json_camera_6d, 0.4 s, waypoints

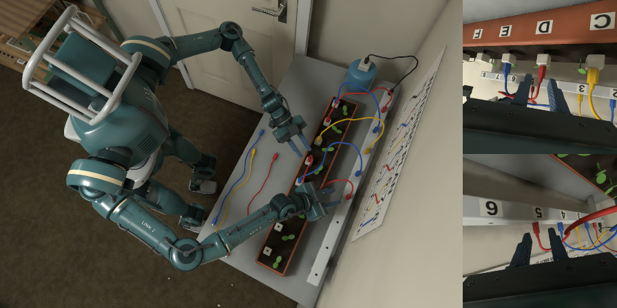R 329 140 1027, 87 -7 49, -30 -86 42, 31. L 261 -11 1148, 57 80 17, 80 -59 9, 30. Base. Camera 2026, -13 -38 -92
{"right": {"position": [0.329, 0.140, 1.027], "rotation": [-0.395, 0.510, 0.764, -0.301, -0.858, 0.417], "gripper": 0.031}, "left": {"position": [0.261, -0.011, 1.148], "rotation": [-0.174, -0.086, 0.981, 0.804, -0.588, 0.091], "gripper": 0.030}, "base": [0.000, 0.000, 0.000]}

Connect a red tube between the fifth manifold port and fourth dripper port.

{"right": {"position": [0.171, 0.126, 1.028], "rotation": [-0.574, 0.651, 0.497, -0.426, -0.755, 0.498], "gripper": 0.031}, "left": {"position": [0.235, -0.025, 1.133], "rotation": [-0.116, -0.441, 0.890, 0.877, -0.466, -0.116], "gripper": 0.030}, "base": [0.000, 0.000, 0.000]}
